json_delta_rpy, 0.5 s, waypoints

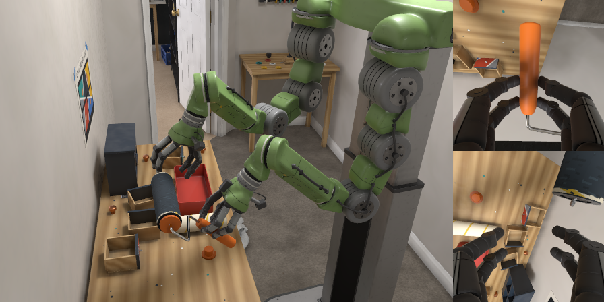R 576 -14 319, 39 -3 -92, 90 20 38, 70, tips 18 -43 147, 18 43 147, -18 43 146, -18 -43 147. L 519 160 240, 61 -5 -79, 9 100 0, 21, tips 18 19 146, 18 -18 146, -18 -18 146, -18 19 146. Base. Camera 763 1011 938, -28 -83 -48, -95 31 1

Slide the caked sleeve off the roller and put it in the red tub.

{"right": {"position": {"x": 30.3, "y": 82.3, "z": 34.4}, "rotation": {"roll": 6.6, "pitch": -4.5, "yaw": -14.5}, "thumb": {"thumb_x": 0.0, "thumb_y": 0.2, "thumb_z": 0.0}, "index": {"index_x": 0.0, "index_y": 0.3, "index_z": 0.0}, "middle": {"middle_x": 0.0, "middle_y": 0.1, "middle_z": 0.0}, "ring": {"ring_x": 0.0, "ring_y": 0.1, "ring_z": 0.1}}, "left": {"position": {"x": -0.1, "y": 0.2, "z": 1.1}, "rotation": {"roll": 0.0, "pitch": -0.4, "yaw": 0.0}, "grip": 0.05, "thumb": {"thumb_x": -0.3, "thumb_y": -23.1, "thumb_z": -10.1}, "index": {"index_x": 1.0, "index_y": 32.9, "index_z": -16.0}, "middle": {"middle_x": 1.0, "middle_y": 37.1, "middle_z": -22.0}, "ring": {"ring_x": 1.0, "ring_y": -36.9, "ring_z": -21.0}}, "base": {"forward": -0.2, "left": 0.0, "turn_left": 0.0}}
